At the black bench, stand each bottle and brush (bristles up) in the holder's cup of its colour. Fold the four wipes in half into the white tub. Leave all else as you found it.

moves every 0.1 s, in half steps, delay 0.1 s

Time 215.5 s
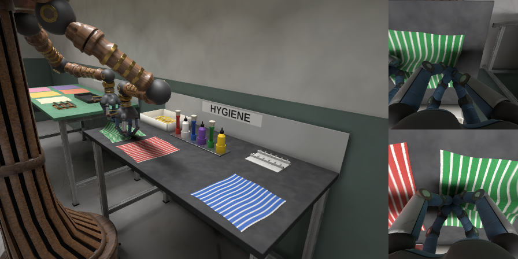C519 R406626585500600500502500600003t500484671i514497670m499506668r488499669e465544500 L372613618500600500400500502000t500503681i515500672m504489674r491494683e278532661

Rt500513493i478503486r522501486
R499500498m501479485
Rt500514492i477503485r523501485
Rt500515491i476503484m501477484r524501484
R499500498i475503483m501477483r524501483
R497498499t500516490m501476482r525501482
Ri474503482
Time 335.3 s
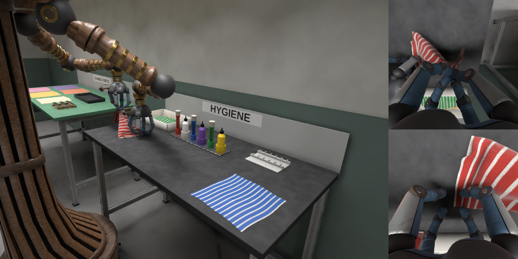C519 R425625595500600501502499600053t500463679i536500679m500536679r463501679e470538502 L386596621500600500400500502000t500501676i515499671m505487668r494491682e291528664

hold
Ri502502501
hold
hold
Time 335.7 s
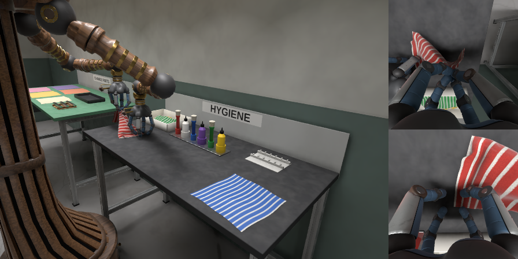C519 R425625595500600501502499600054t500463679i537500679m500536679r463500679e470538502 L386596621500600500400500502000t500501676i515499671m505487668r494491682e291528664

hold
L495504498
L491508496
Ri502502501 L486512496
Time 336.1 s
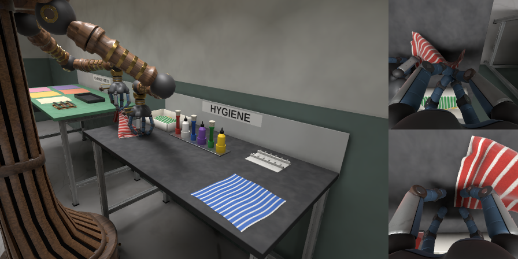C519 R425625595500600501502499600054t500463679i537500679m500536679r463500679e470537502 L386596621500600500400500502000t500501676i515499671m505487668r494491682e291529664

L485518497
Rm502503501 L479524496
L476528495
L476530495
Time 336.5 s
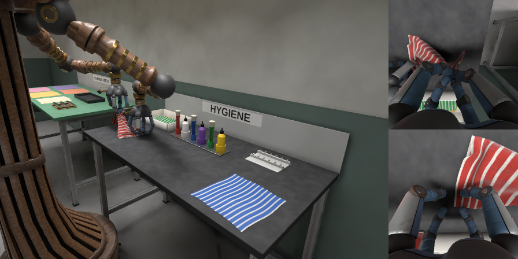C519 R425625595500600501502499600054t500463679i537500679m500536679r463500679e470538502 L382600620500600500400500502000t500501676i515499671m505487668r494491682e287530663

L476532495
L478532494
Rm501504501 L478532494
L478534494
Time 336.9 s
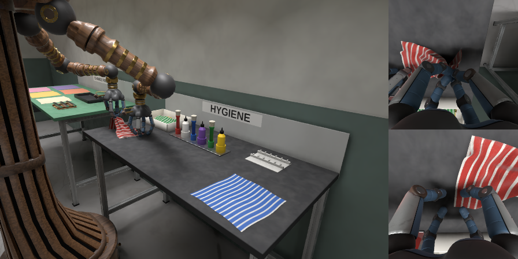C519 R425625595500600501502499600054t500463679i537500679m500536679r463500679e470537502 L377608619500600500400500502000t500501676i515499671m505487668r494491682e282533661

L481534495
L485530494
L488526495
Ri503502501 L491522496
